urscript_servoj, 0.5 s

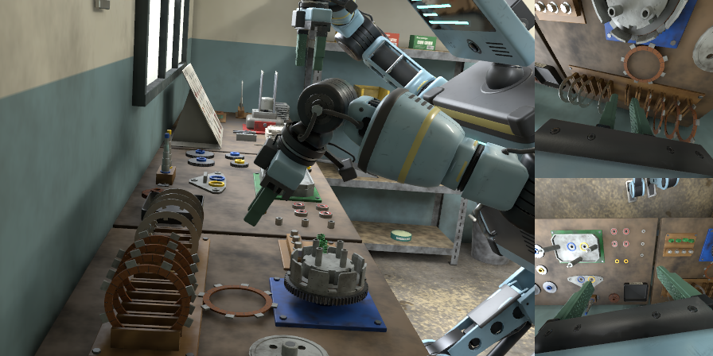R joints 169 49 -97 93 -58 115 -131, 458 -295 362, 0 0 -100, 0 100 0, 110. L joints 121 35 -71 75 87 -76 17, 693 185 156, 34 -37 -87, 40 89 -22, 22. Torso joints 288. Base. Camera 946 1064 434, -28 -93 -24, -96 27 8
servoj([2.9444, 0.8547, -1.6916, 1.6145, -1.0205, 1.9989, -2.2906]) # right
rq_move(0) # right
servoj([2.1121, 0.6158, -1.2326, 1.3085, 1.5232, -1.3313, 0.2944]) # left
rq_move(204) # left
set_torso([0.288])
set_base([0.000, 0.000, 0.0000])

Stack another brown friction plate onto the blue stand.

servoj([2.1479, 0.4540, -1.3266, 1.1450, 1.5170, -1.5292, 0.0649]) # left
set_base([0.000, 0.000, 0.0003])
